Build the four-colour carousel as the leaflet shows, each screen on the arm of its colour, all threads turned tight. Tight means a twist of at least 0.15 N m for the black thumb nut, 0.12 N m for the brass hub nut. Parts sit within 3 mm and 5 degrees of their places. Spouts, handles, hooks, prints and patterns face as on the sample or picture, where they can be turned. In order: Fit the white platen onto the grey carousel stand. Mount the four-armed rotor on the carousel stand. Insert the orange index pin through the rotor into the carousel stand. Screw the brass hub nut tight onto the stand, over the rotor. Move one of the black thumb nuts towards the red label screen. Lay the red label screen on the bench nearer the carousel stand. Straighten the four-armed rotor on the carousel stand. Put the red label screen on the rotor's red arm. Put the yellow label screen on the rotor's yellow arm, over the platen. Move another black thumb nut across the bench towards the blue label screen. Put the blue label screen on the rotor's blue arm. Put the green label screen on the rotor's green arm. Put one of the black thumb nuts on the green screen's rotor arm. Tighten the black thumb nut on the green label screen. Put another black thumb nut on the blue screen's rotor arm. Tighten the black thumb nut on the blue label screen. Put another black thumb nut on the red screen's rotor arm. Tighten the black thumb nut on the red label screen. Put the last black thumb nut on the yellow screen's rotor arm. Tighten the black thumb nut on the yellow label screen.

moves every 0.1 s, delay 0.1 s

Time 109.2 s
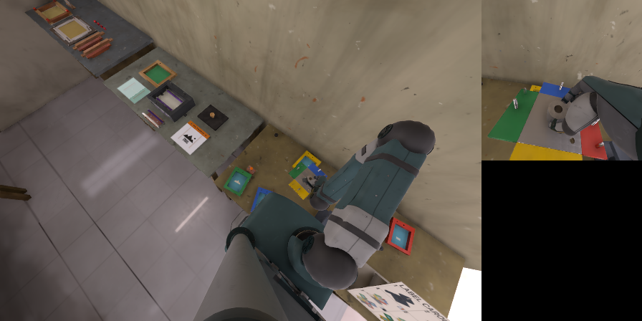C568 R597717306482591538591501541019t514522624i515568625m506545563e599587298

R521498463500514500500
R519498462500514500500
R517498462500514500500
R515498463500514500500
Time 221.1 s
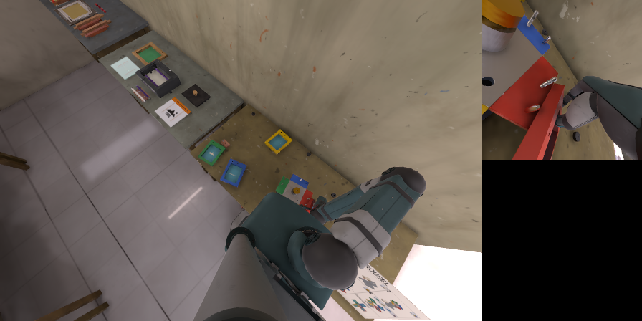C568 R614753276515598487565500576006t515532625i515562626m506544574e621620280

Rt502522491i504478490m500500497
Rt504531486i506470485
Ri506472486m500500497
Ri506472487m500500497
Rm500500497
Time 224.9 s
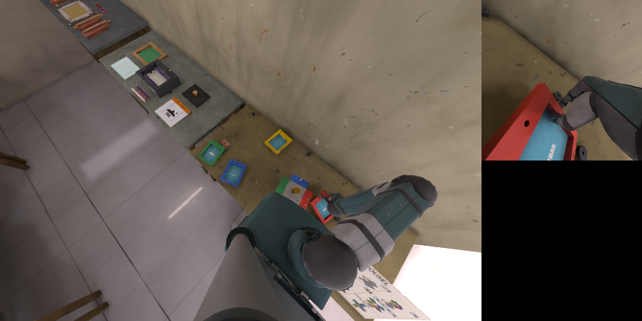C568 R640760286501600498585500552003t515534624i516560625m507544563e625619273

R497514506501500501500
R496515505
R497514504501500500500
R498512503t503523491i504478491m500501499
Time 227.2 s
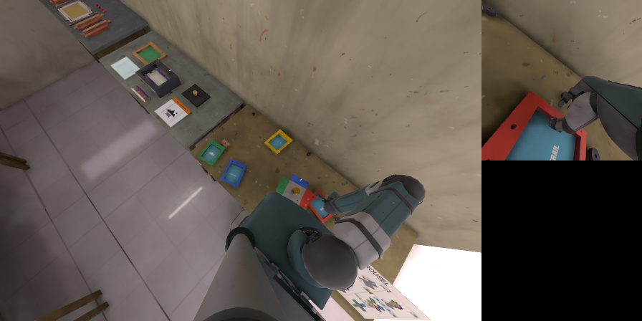C568 R637763288500600500585500552015t515526625i515567626m506544574e623624275

R489453501500498500500t501505499i501495499m500499500
R486451501500498500500t501513496i502487496m500500498
R483450501500497500500t500501500i500499500m500500501
R480452501500496501500t500510497i501491497m500500498
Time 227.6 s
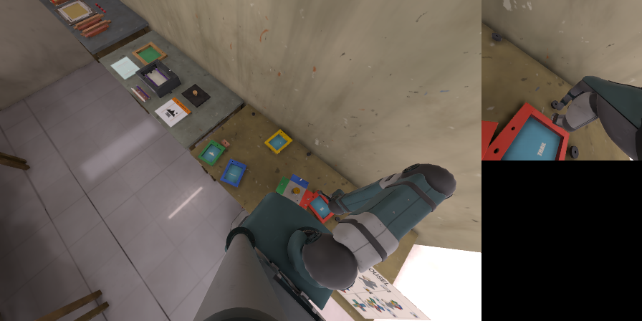C568 R633743289500600501584499554000t516537622i517556623m506544573e623606277

R473458501500495501500t499492503i498509503m500500501
R464467501500494500500m500500501
R456484498500492500500
R452500496500491501500
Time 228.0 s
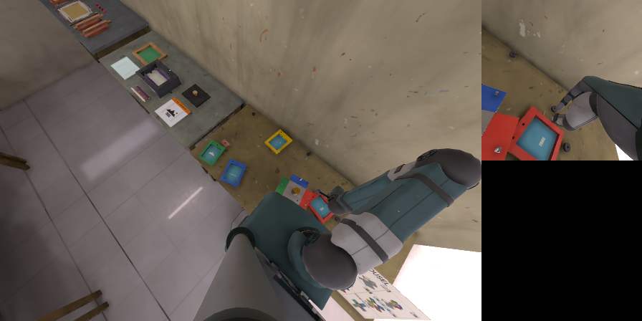C568 R620726289501600501579499561006t515532624i515562625m506544574e618589280

R456510494500492501500t500498500
R463515494500493500500
R473513495500495500500
R482508496500497501500
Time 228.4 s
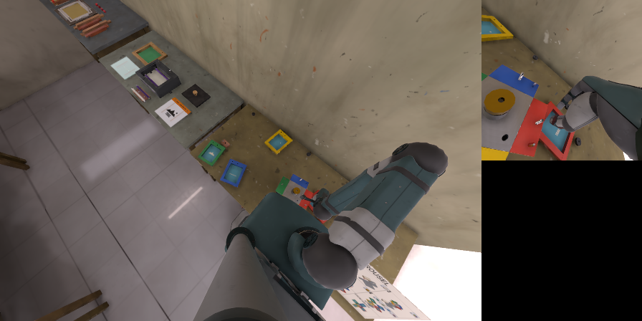C568 R603731286500600500572500569009t515529624i515563625m506544574e613597289

R491503498
R497501500500499500500
hold
hold
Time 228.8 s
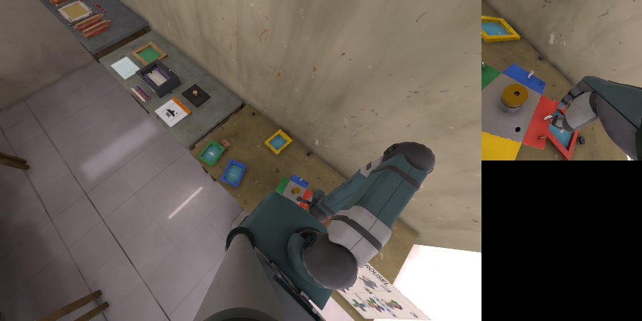C568 R599732285500600500571500571009t515529624i515563625m506544574e611601291

R500506500t500502500i500499500
R500512500t501506499i501496499m500500499
R501514500t500501500i500499500m500500501
R500512500i500501500m500500501
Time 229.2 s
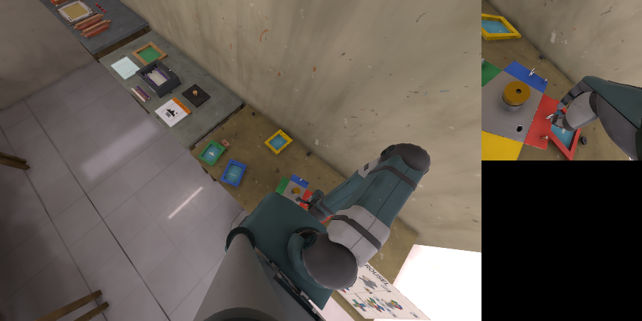C568 R599736285500600500571500571005t516533624i516561625m506544574e612605292

R500510500
R500509500
R500506500m500500499
hold
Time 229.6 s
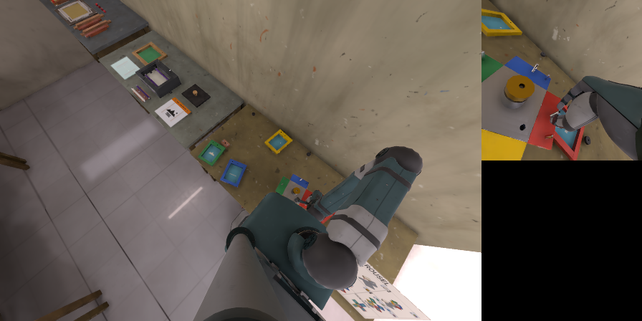C568 R599740285500600500571500571008t515531624i516563625m506544575e612609292

hold
Rt500505500i500497500
hold
Rt500505500i500497500
Rt500505500i500496500
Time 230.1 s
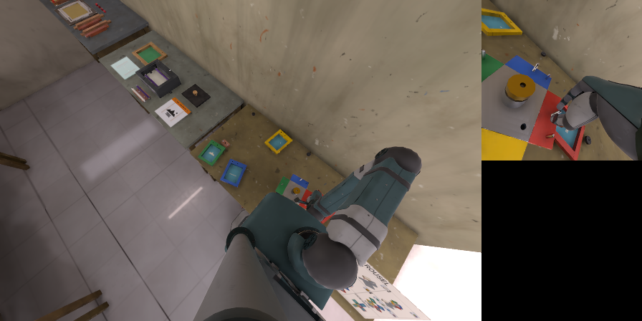C568 R599740285500600500571500571004t515534624i516561625m506544574e612609292

Rt500504500
Rt500499500i501496500
Ri501496500
Ri501496500
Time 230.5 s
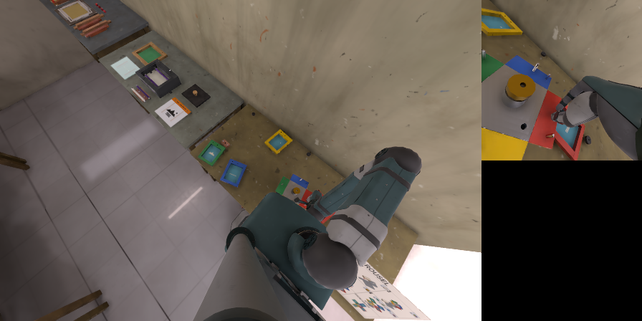C568 R599740285500600500571500571000t515536625i516557625m506544574e612609292

Ri500496501
Ri500496500
Rt500505499i500497499
Rt500509497i501493496m500500497
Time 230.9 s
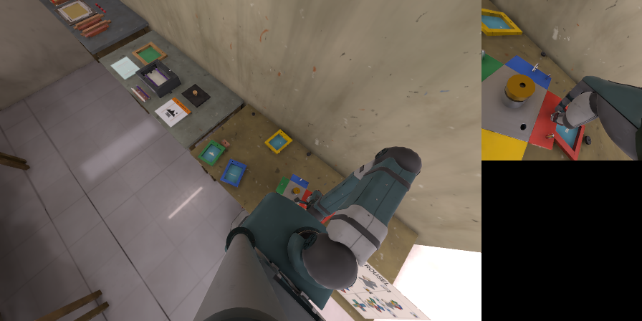C568 R599740285500600500571500571000t515535625i516554626m506544574e612609292

Rt501513496i502490495
Rm500500497
Rm500500497
Rm500500497
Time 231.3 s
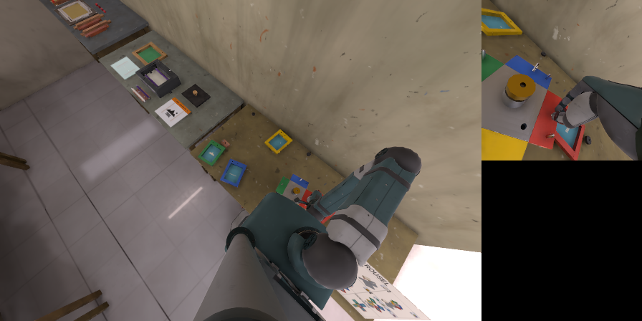C568 R599740285500600500571500571000t515537624i517553625m506544571e612609292

Rm500500497
Rm500500497
R499499498
R498499497m500500497
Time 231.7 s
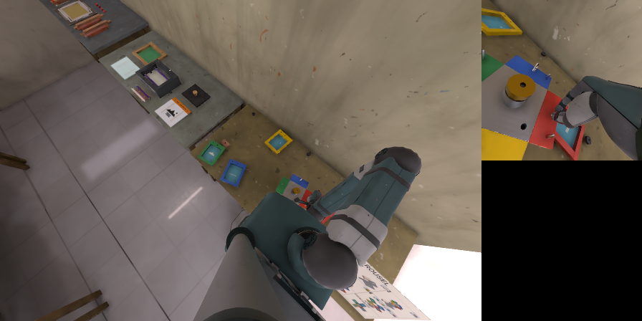C568 R599740285500600500571500571000t515537624i517553625m506544567e612609292

R498500496
R497500496500501500500m500500497
R497499495
R497499495
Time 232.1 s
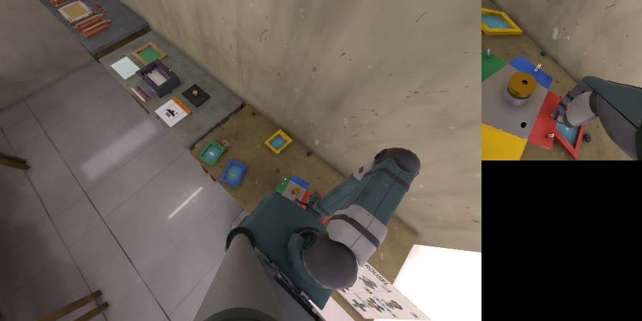C568 R598740283500600500571500570000t515538624i517553625m506544564e612610291

R497500496t501506498i501493497m500501499
R497500496t500507498i501492497
R496499496t500506498i501493497
R496499496t500503499i501495499
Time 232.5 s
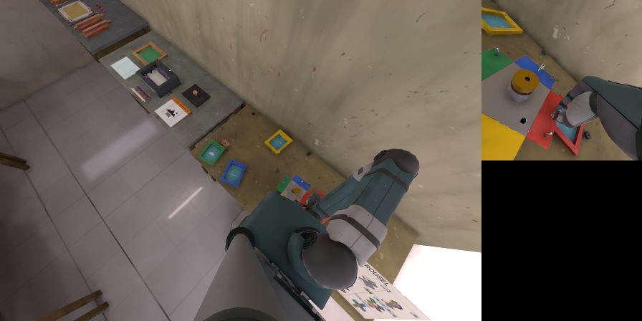C568 R597740282500600500571500570000t516538624i516554625m506545563e612612291

Rt500504499i501494498m500500501
Rt500503499i501495498m500500502
R500500500
Rm500499502
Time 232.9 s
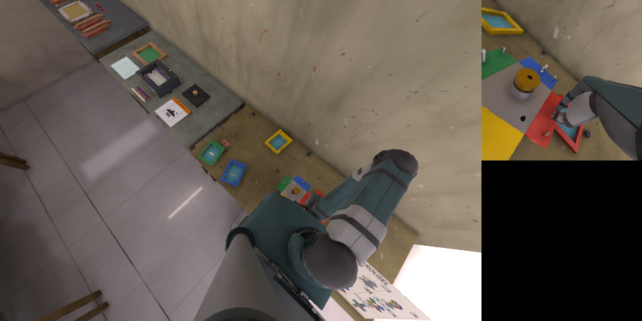C568 R596740281500600500571500570000t516537624i517554625m507545564e612612291

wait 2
Rt500502500i500498500
Rt500500501i500500501m500501499
Rt500498500i500502500
Rt500496499i500504499
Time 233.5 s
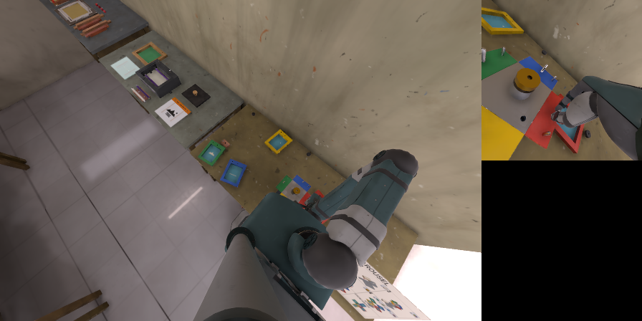C568 R596740281500600500571500570000t516536625i517555626m507544565e612612291

Rt500489499i499512499m500500502
Rt500489500i499514500m500498504
Ri499510501m500499503
Rm500498505
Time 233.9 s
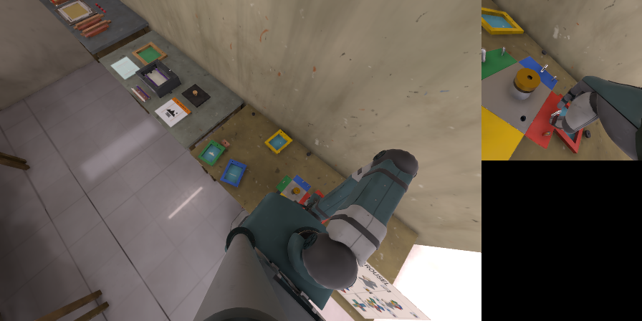C568 R596740281500600500571500570013t516527624i516567625m507544567e612612291

Rm500500506
hold
Rt499500500m500500502
Rm500501501
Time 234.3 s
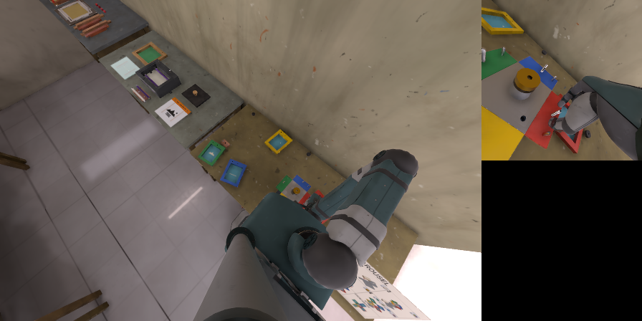C568 R596740281500600500571500570017t515525624i516569626m507543573e612612291

hold
Ri499500500
hold
R500494501
R499484502500499501500
R493475508498496502500
R484470518496491505500
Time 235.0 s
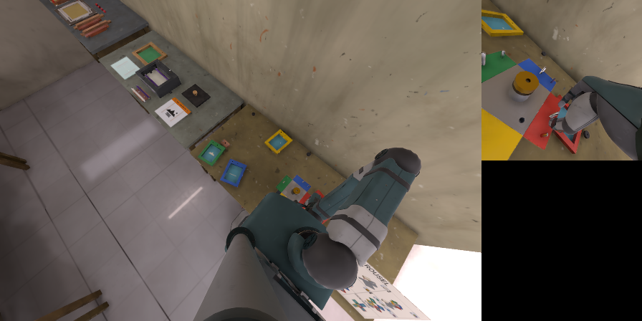C568 R596735282499600500571501571017t515525624i515569626m507544574e610605293

R475469527494487507500
R469470532493485507500
R465471532492484507500
R462472531491484507500
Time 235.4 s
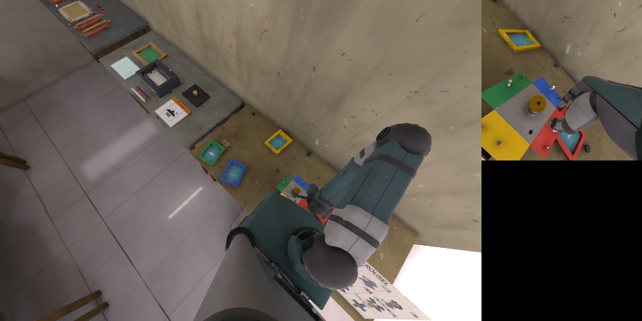C568 R587724291492599491557512581017t515525624i515569626m507544574e597587299

R459476528491485507500
R456481527490485506500
R453486524490484505500
R450492521490484504500
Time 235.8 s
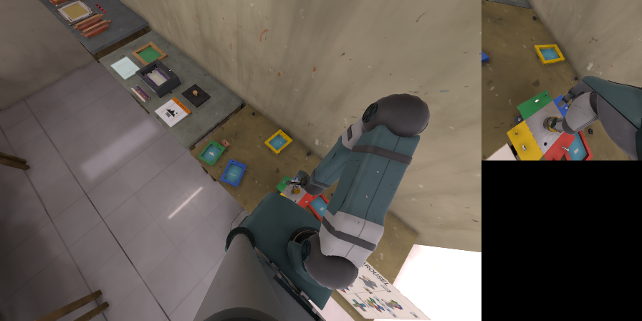C568 R570713302487596475536528589017t515525624i515569626m507544574e575568301

R448496518489484503500
R446499515489484502500
R444501510489484501500
R442502506489484500500
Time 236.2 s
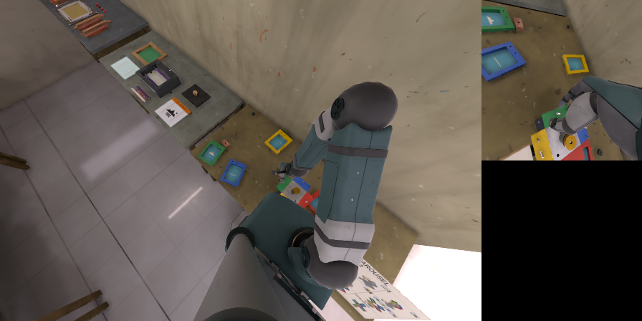C568 R550711309491590458513543589017t515525624i515569626m507544574e554563302

R442507502489484499500
R443514497489485498500
R446521494490486498500
R449528491491486497500
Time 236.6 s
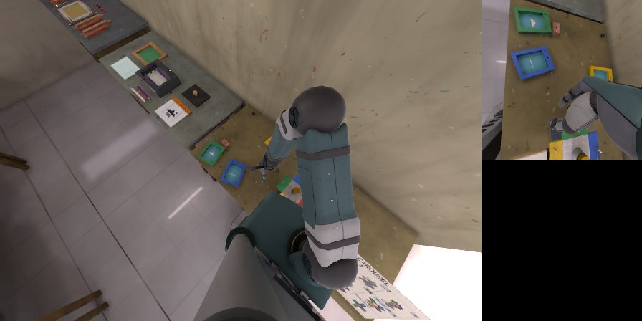C568 R526713309504582443493557582017t515525624i515569626m507544574e533567302

R454533489492487497500
R458537487493488497500
R463541486494490497500
R467544486495491497500
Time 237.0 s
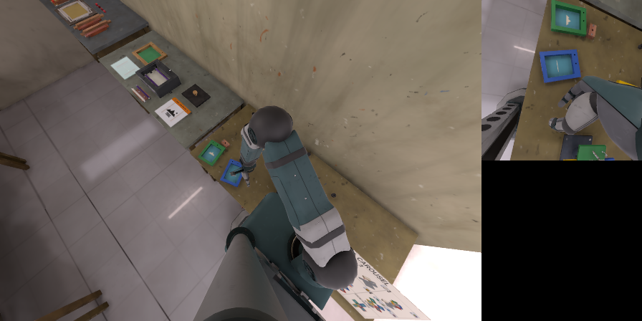C568 R506726304521573435481568571017t515525624i515569626m507544574e514582302

R470545485496491497500
R472546484496491497500
R474544485496492497500
R477539487497493497500
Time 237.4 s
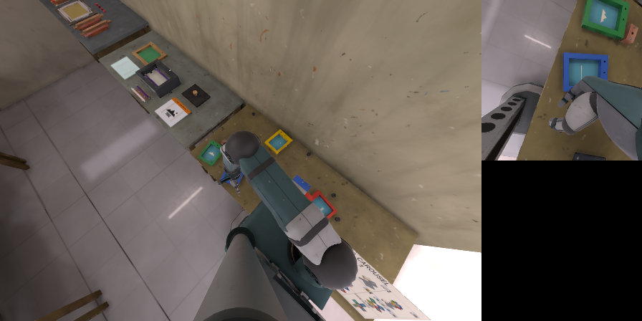C568 R493745297534567434475574562017t515525624i515569626m507544574e499603298

R482531490498495498500
R488522493499497499500
R493512496499498499500
R498505499
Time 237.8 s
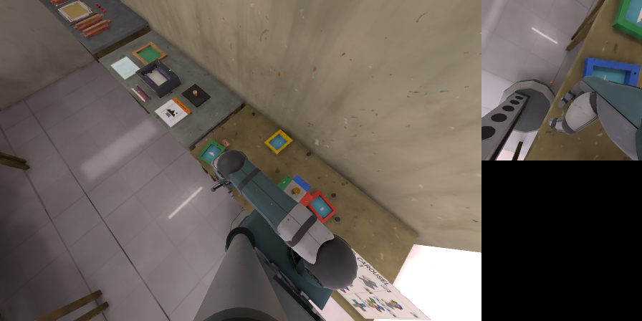C568 R485759292542562434474578557017t515525624i515569626m507544574e493619292

hold
hold
hold
B498500498
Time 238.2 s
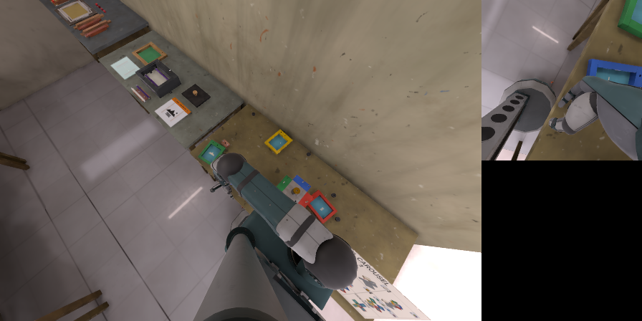C568 R484760292543562434474578556017t515525624i515569626m507544574e492621292

B492500492
B484500483
B475501474
B467501465
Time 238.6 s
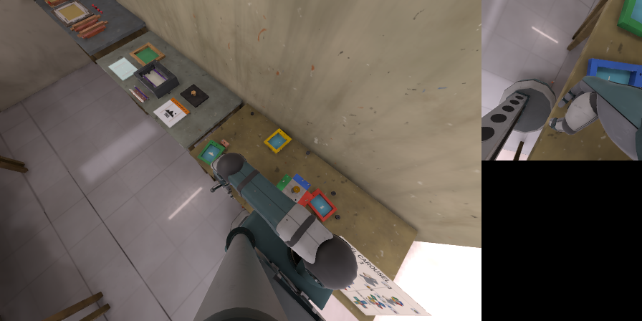C568 R484760292543562434474578556017t515525624i515569626m507544574e492621291

B459502459
B452502452
B446503446
B441503440
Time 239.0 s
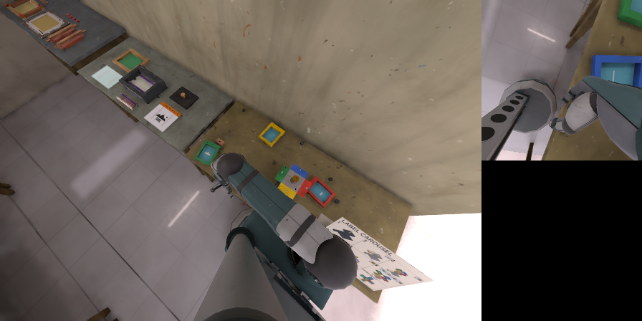C568 R484760292543562434474578556017t515525624i515569626m507544574e492621292

R500500500 B437504435
B434504432
B431505429
R500500500 B429505429
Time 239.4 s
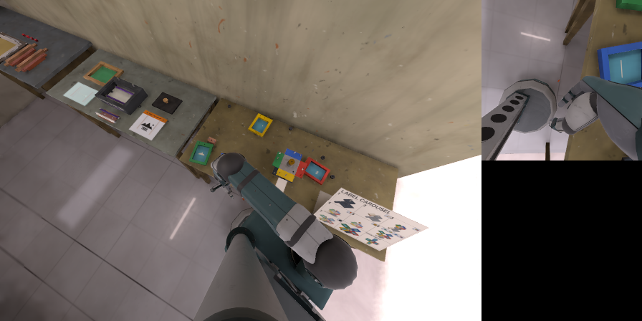C568 R484760292543562434474578556017t515525624i515569626m507544574e492621292

B429505429
B430505430
B432505431
B435504435
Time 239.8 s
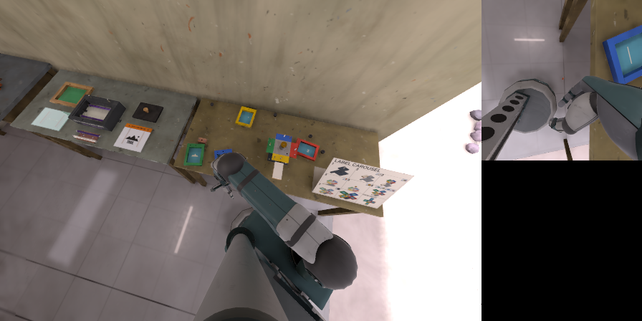C568 R484760292543562434474578556017t515525624i515569626m507544574e493621293

B438504438
B443504442
B449503449
R500500500 B456502457
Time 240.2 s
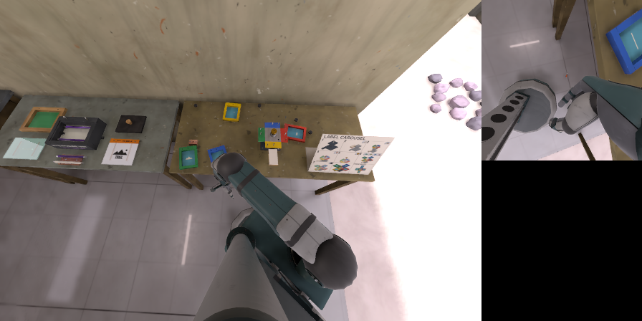C568 R484760292543562434474578556017t515525624i515569626m507544574e493621293

B463502464
B471502470
B480501480
B488501489
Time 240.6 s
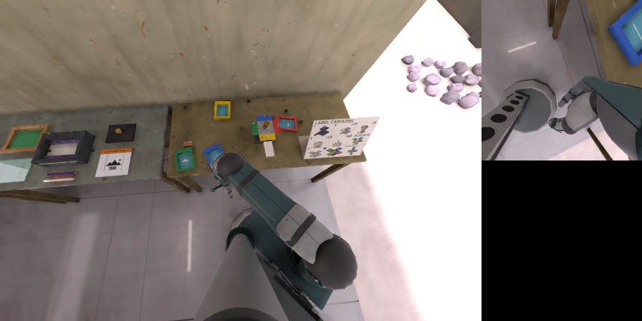C568 R484760292543562434474578556017t515525624i515569626m507544574e493621293

R500500500
hold
hold
hold
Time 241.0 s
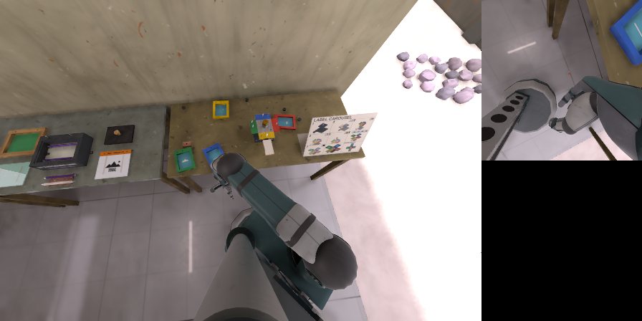C568 R484760292543562434474578556017t515525624i515569626m507544574e492621292

hold
hold
hold
hold
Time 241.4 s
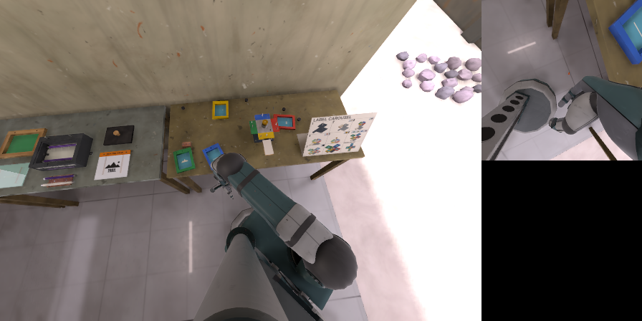C568 R484760292543562434474578556017t515525624i515569626m507544574e492621292

hold
R500502500
R500505500e500505500
R500509500e500509500
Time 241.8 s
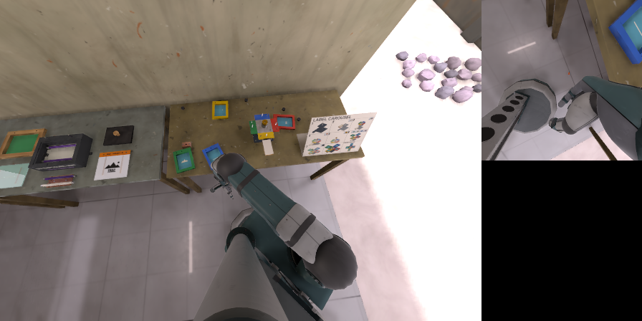C568 R484761292543562434474578556017t515525624i515569626m507544574e492621292

R500512500e500512500
R500515500e500514500
R500518500e500518500
R500520500e500520500
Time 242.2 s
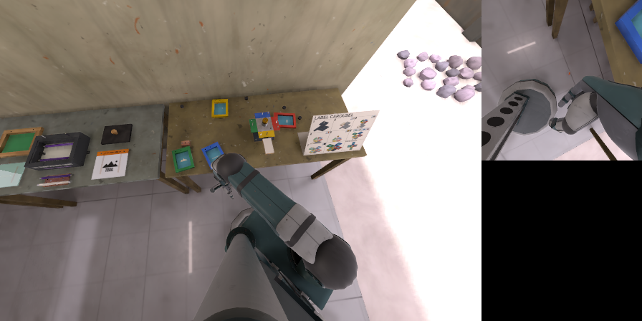C568 R484761292543562434474578556017t515525624i515569626m507544574e492620292

R500523500e500523500
R501526499e500526500
R501526499e500526500
R500524500e500524500
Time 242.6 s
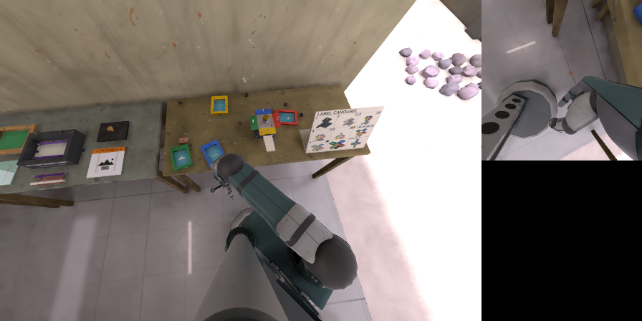C568 R484762292543562434474578556017t515525624i515569626m507544574e492621292

R500523500e500523500
R500523500e500523500
R500522500e500522500
R500521500e500522500
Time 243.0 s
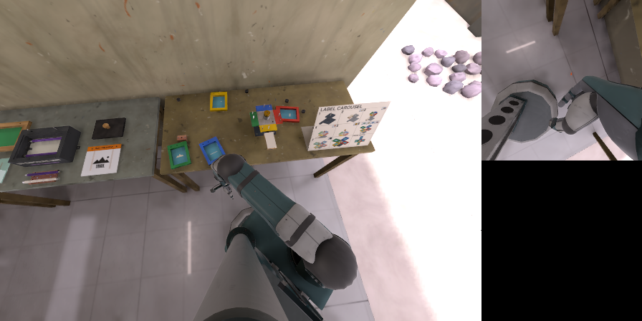C568 R484762292543562434474578556017t515525624i515569626m507544574e492621292

R500520500e500520500
R500521500e500521500
R500520500e500520500
R500519500e500519500
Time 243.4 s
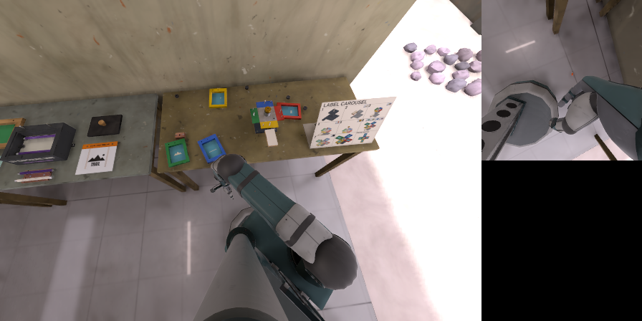C568 R484762292543562434474578556017t515525624i515569626m507544574e492622292

R500519500e500519500
R501520499e500520500
R500520500e500520500
R500520500e500520500
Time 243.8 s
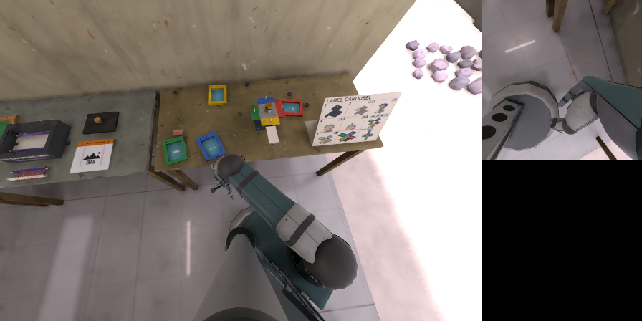C568 R484762292543562434474578556017t515525624i515569626m507544574e492623292

R500519500e500520500
R500517500e500517500
R500516500e500516500
R500516500e500516500
